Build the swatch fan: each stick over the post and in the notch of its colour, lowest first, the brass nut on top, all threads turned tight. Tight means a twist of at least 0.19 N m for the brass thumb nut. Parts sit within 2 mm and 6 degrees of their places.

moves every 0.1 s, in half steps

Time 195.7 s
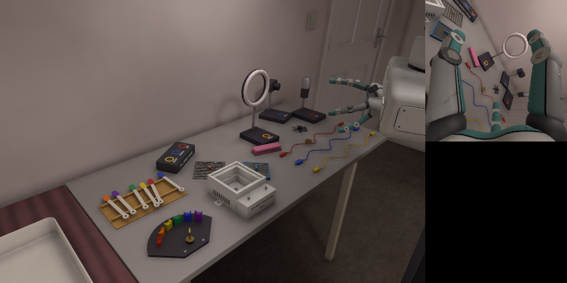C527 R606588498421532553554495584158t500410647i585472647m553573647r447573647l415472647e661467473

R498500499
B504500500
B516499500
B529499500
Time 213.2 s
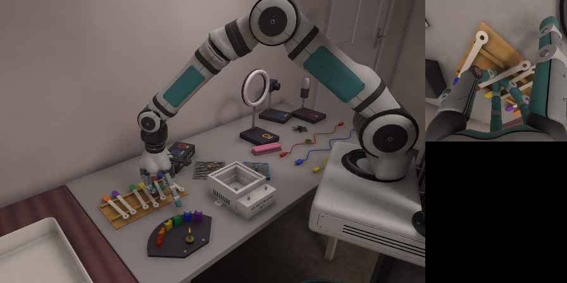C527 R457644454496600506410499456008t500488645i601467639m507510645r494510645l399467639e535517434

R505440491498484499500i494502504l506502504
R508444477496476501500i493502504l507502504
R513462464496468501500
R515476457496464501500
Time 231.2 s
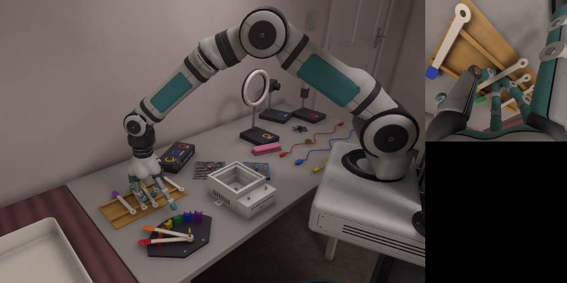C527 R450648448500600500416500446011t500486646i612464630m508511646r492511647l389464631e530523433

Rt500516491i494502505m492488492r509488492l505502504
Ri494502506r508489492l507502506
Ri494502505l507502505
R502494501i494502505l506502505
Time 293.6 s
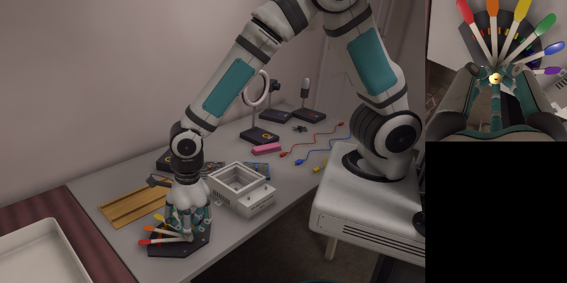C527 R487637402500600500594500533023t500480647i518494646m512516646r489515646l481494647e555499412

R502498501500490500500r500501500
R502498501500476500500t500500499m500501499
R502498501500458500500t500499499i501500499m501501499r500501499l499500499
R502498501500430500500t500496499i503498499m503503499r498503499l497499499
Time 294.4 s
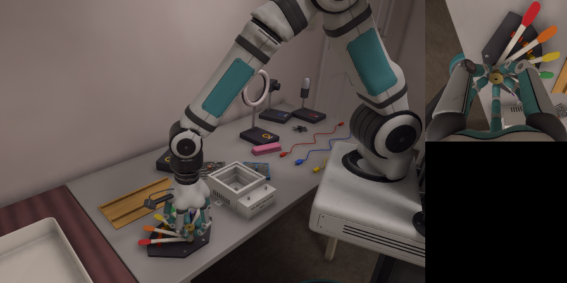C527 R487637402500600500530500595032t500476646i523492646m514519646r486519646l477492646e554499412

R501498503500394500500m500501501
R502498501500394500500
R502498501500396500500
R502498501500396500500t500499500
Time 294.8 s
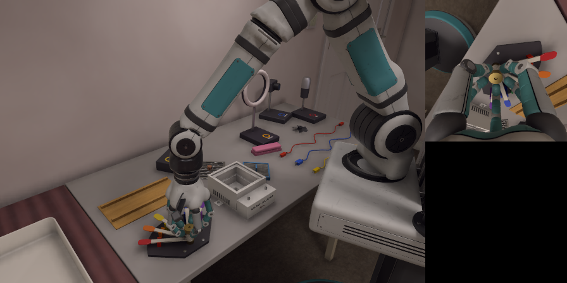C527 R487637403500600500445500583033t500475646i523492646m514520647r485520646l477492646e554499412

R502498501500394500500
R502498501500394500500
R503498499500396500500
R503498499500396500500
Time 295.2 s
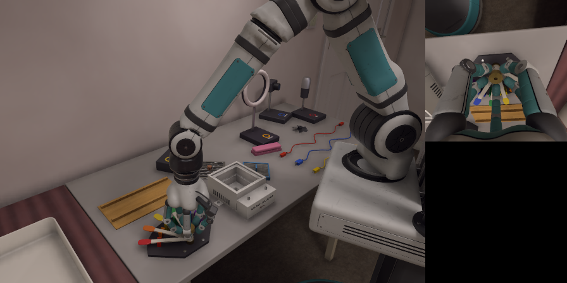C527 R487637402500600500402500519034t500475646i523492646m514520647r485520646l477492646e554499412

R502498501500394500500
R502498501500394500500
R502498501500396500500
R504498501500396500500
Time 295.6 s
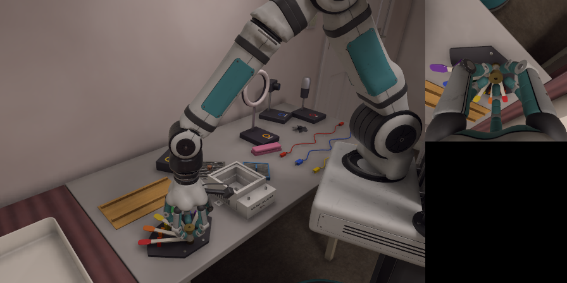C527 R487637402500600500418500443034t500475646i523492646m514520647r485520646l477492646e554499412

R504498501500394500500
R502498501500394500500
R503498499500396500500
R503498499500396500500
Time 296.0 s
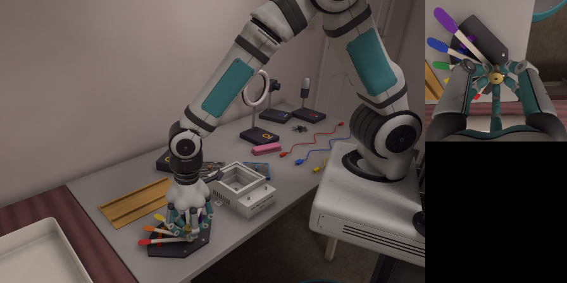C527 R487638402500600500484500401034t500475646i523492646m514520647r485520646l477492646e554499412

R504496501500394500500
R504496501500394500500
R504498501500396500500
R502498501499396502500
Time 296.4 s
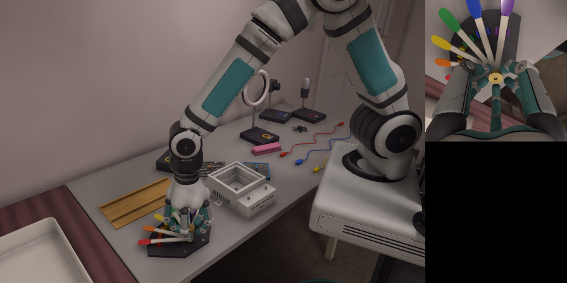C527 R487637402500600500559500419034t500475646i523492646m514520647r485520646l477492646e554499412

R502498501499394502500
R502498501500394500500
R502498501500400500500t500501500i499500500m499498499r501499500
R501498503500428500500t500504500i496501500m497495499r502496500l503502500
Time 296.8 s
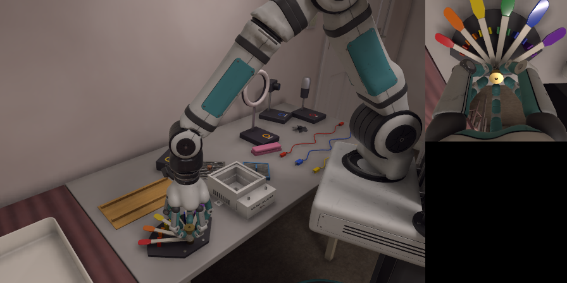C527 R487637402500600500598500482033t500475646i523492646m514520647r486520646l477492646e554499412

R503498503500462500500m497495499
R504498501500494500500t500504500i496501500m498496500r503496500l504502500
R503498499500522500500t500504500i496502500m498497500r503496500l504501500
R502498501499558502500t500504500i496502500m498497500r503496500l504501500
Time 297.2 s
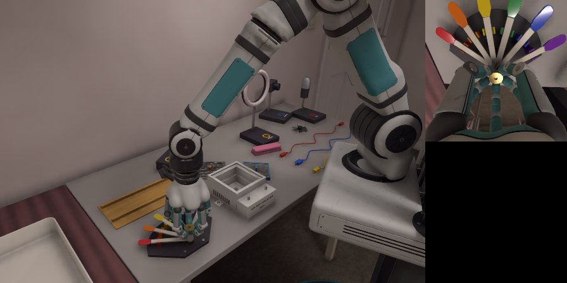C527 R487637402500600500599500484024t500479647i520493647m512516646r488516647l480494646e554499412

R502498501499588502500t500499500i500501500m500501500r501500500l504501500
R502498501500600500500t500503498i494502497m496496497r504495497l505501497
R502500501500600500500t500508495i488504493m492490493r508489492l512503493
R502500501500602500500t500513493i481506489m488485489r511484489l518505489
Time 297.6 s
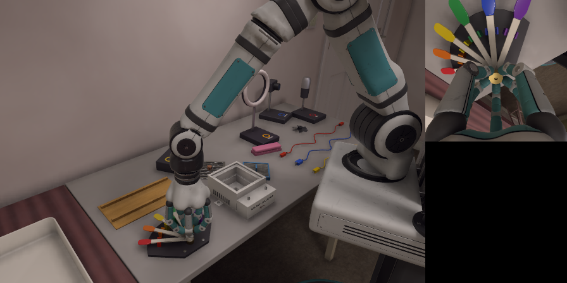C527 R487638402500600500557500418021t500481646i519494646m511514646r489515646l481495646e554499412

R502498501500602500500i482506490m489486490
R502496501500602500500r510486490
R502496501500602500500m489487491l517504491
R502496501500602500500
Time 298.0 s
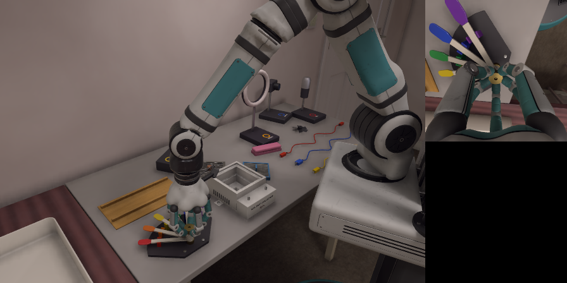C527 R487638402500600500484500401020t500481645i518494646m511514646r489514646l482495646e554499412

R502496501500602500500l517503491
R502496501500602500500
R501496503500602500500
R501498503500602500500
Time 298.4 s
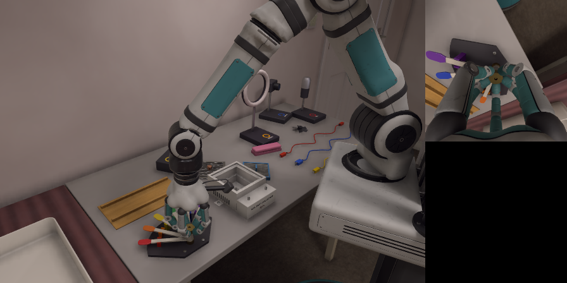C527 R487638402500600500419500441020t500481645i518494646m511514646r489514646l482495646e554499412

R502498501499602502500
R502496501499602502500
R502496501500602500500
R504496501500604500500
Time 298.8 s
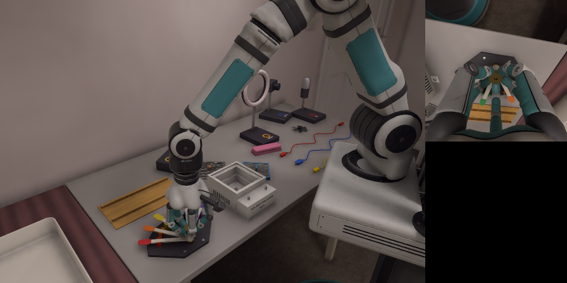C527 R487638402500600500400500504020t500481645i518494646m511514646r489514646l482495646e554499412

R504496501500602500500
R504498501500602500500
R504498501500602500500
R504496501499602502500i483504491m488488491r511487491
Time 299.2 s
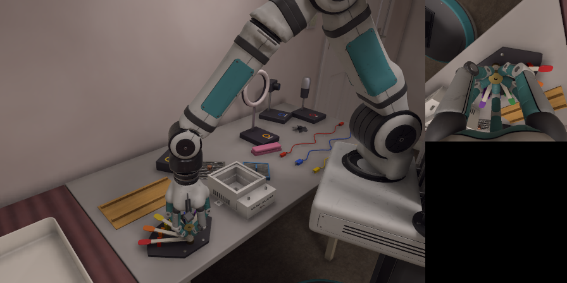C527 R487638403500600500439500579020t500481645i518494646m511514646r489514646l482495646e554499412

R504496501499602502500
R502496501500602500500
R502498501500602500500
R502498501500602500500
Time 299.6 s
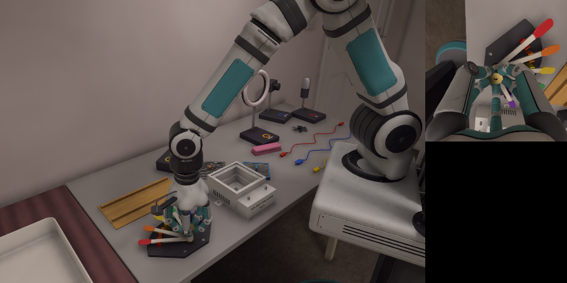C527 R487638403500600500512500599020t500481645i518494646m511514646r489515646l482495646e554499412

R504496501500602500500
R502498501500602500500
R502498501499602502500
R502496501499602502500
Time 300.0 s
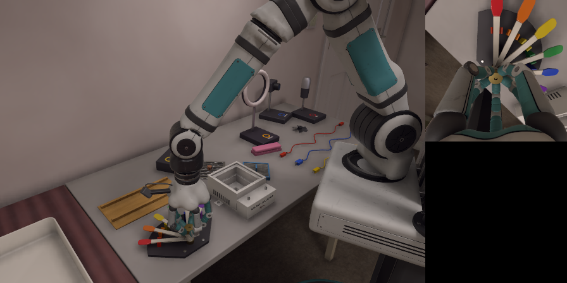C527 R487638403500600500571500570020t500481645i518494646m511514646r489515646l482495646e554499412

R502496501500582500500
R502496501500552500500
R502496501500526500500t500509495i485503491m490490492r509489492l514502492
Rt500507497i488503493m491492494r508491494l512501494
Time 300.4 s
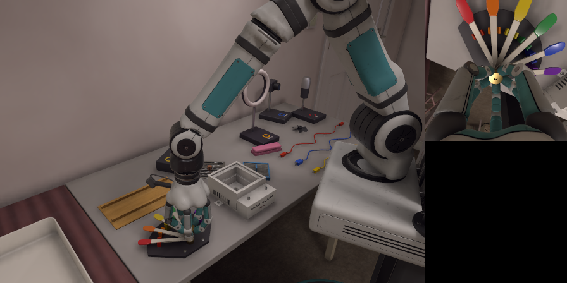C527 R487638403500600500595500533020t500481646i518494646m511514646r489515646l481495646e554499412

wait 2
Rt500506498i491502496m494494496r506494496l508501496
Rt500502499i497501499m498498499r502498499l503500499
R502498501500496500500t500499500i501500500m500501500r500501500l499500500
R502498501500490500500
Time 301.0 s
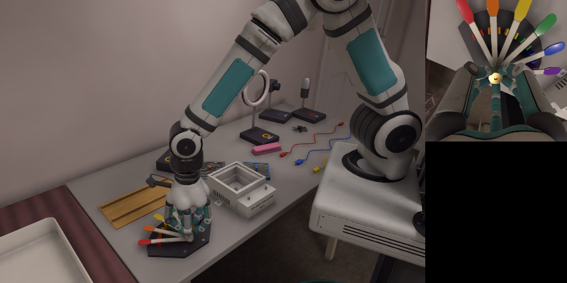C527 R487638403500600500594500534023t500480646i519494647m511515646r489516647l480495646e554499412

R502498501500476500500t500499499m500500499r500500499
R502498501500458500500t500499499i501499499m501500499r500501499l499500499
R502498501500430500500t500497500i503498500m502502500r499502500l497499500
R502498501500406500500i503498500m502502500r499503500l497499500
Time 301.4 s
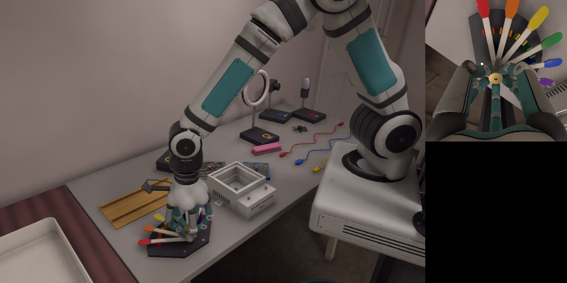C527 R487638403500600500578500563026t500478646i521493646m512516646r487517646l479494646e554499412

R502498501500398500500i502499500m502502500
R504498501499396502500i501500500m501502500r499502500
R504498501499394502500t500499500i501500500m501502500r499501500l499499500
R502498501500394500500r499501500
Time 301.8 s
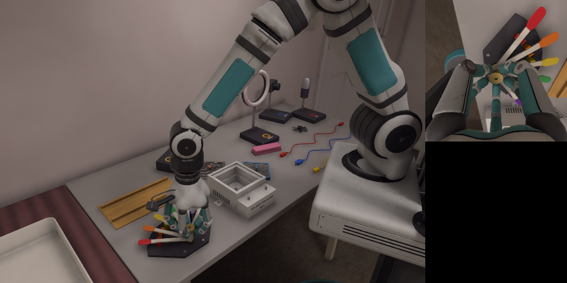C527 R487638403500600500520500598031t500476646i523492646m514518646r486519647l477494646e554499412

R500498500500396500500
R502498501500396500500
R504498501500394500500m500501500
R502498501500394500500
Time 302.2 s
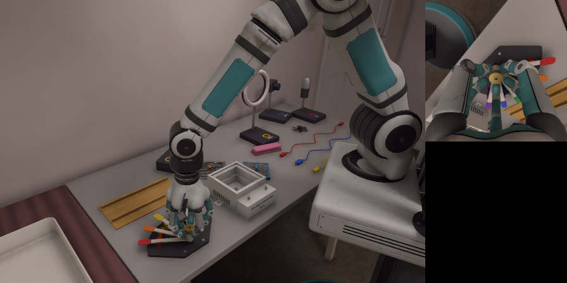C527 R487638403500600500436500577033t500476646i523492646m514519646r486520647l476493646e554499412

R502498501500396500500
R502498501500396500500
R502498501500394500500
R502498501500394500500
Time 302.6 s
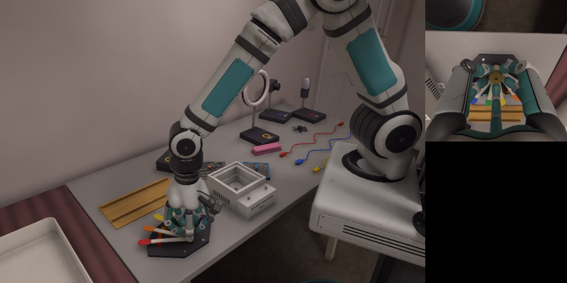C527 R487638402500600500400500508033t500476646i523492646m514520646r486520647l476493646e554499412

R502498501500396500500
R502498501500396500500
R503498499500394500500
R503498499500394500500
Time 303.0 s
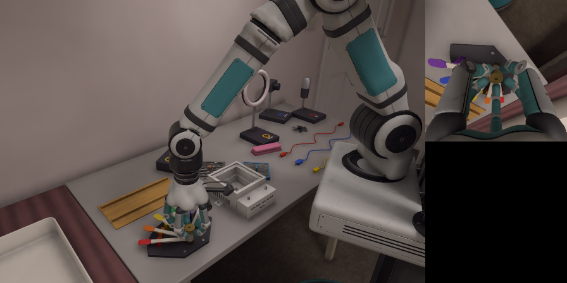C527 R487638402500600500424500434033t500476646i523492646m514520646r486520647l476493646e554499412

R502498501500396500500
R504498501500396500500
R504498501499394502500
R502498501499394502500
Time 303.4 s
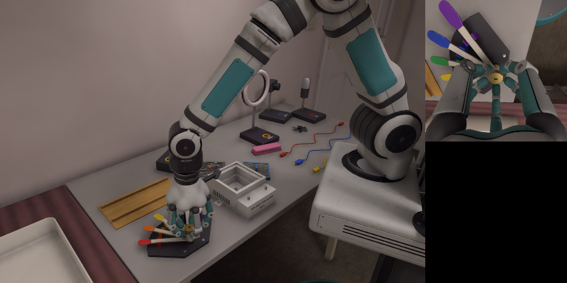C527 R487638402500600500494500400033t500476646i523492646m514520646r486520647l476493646e554499412

R502498501500396500500
R504498501500396500500
R504498501500394500500
R504498501500394500500
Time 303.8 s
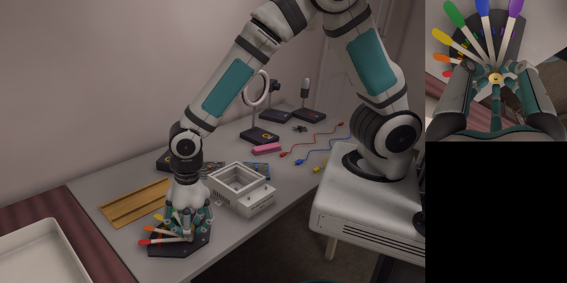C527 R487638402500600500559500420033t500476646i523492646m514520646r486520647l476493646e554499412

R502498501499396502500
R502498501499400502500i499501500r501499500l501500500
R502498501500428500500t500504500i496502500m498497500r503496500l504501500
R502498501500462500500
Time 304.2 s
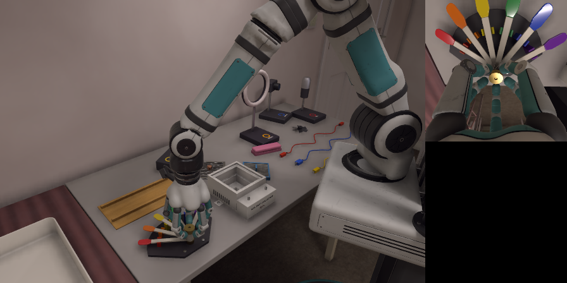C527 R487638402500600500599500486032t500476646i523493646m514520646r486519647l477493646e554499412

R502498501500494500500i496501500r503496500l504501500
R504498501500522500500t500504500i495501500m498497500r503496500l504501500
R504498501500558500500t500499500i495501500m498497500r500499499l504501500
R502498501500586500500i500500499r500500499l504501500
